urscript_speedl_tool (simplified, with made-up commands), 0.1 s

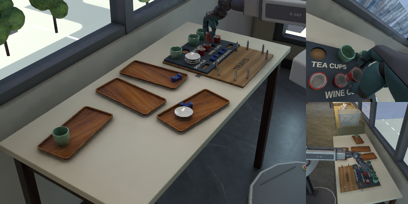R 262 832 1833, 0 100 -1, -40 0 92, 28, tips 15 25 122, 23 67 123, 6 68 122, -8 29 64, -17 31 56. Base. Camera 1755, -1 56 83, 100 2 0

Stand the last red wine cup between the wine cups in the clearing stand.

speedl(in_tool([-0.085, 0.056, 0.062, 0.00, 0.00, 0.00]), a=5)
rq_move(219)
set_thumb([0.000, 0.000, 0.000])
set_index([0.000, 0.000, 0.000])
set_middle([0.000, 0.000, 0.000])
set_ring([0.000, 0.000, 0.000])
set_little([0.000, 0.000, 0.000])
set_base([0.000, 0.000, 0.00])
